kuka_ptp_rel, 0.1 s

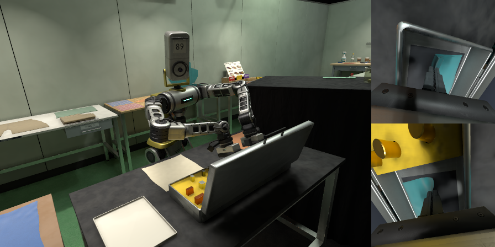R joints 81 43 -92 104 57 -79 -9, 512 -190 29, 40 -11 -91, -88 25 -41, 2. L joints 99 5 -118 75 85 -52 -30, 560 -26 31, 39 -12 -91, 88 -25 41, 2. Torso joints 358. Base. Camera 895 -1012 557, -59 74 -31, 79 61 -6

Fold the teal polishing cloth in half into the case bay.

R: PTP_REL {A1 0.03, A2 -0.20, A3 0.17, A4 -0.27, A5 0.77, A6 -0.49, A7 0.12}
R: GRIP(0.0)
L: PTP_REL {A1 0.11, A2 -0.14, A3 -0.02, A4 0.24, A5 0.11, A6 -0.53, A7 0.61}
L: GRIP(0.0)
